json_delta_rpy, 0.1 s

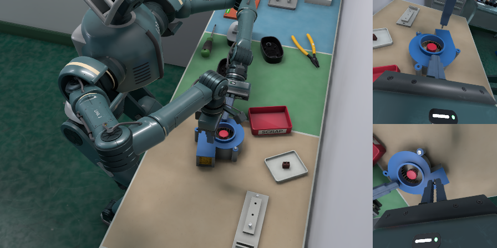R 395 -136 108, 1 -1 -100, 10 -99 1, 8. L 388 -14 70, 12 -89 -45, -99 -13 -1, 0. Base. Camera 685 -856 1062, -30 58 -76, 90 44 -2

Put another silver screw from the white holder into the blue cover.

{"right": {"position": {"x": -11.3, "y": 8.0, "z": 0.7}, "rotation": {"roll": 0.2, "pitch": -0.4, "yaw": 11.4}, "grip": 0.05}}
